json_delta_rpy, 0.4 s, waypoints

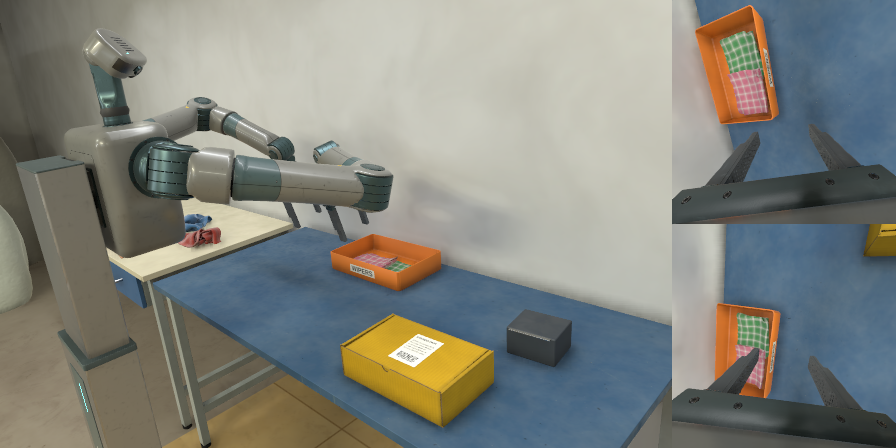R 650 -133 233, 28 0 -96, -96 0 -28, 90. L 650 107 233, 28 0 -96, -96 0 -28, 90. Base. Camera -351 -1289 751, 60 74 -31, 75 -65 -11

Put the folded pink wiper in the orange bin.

{"done": true}
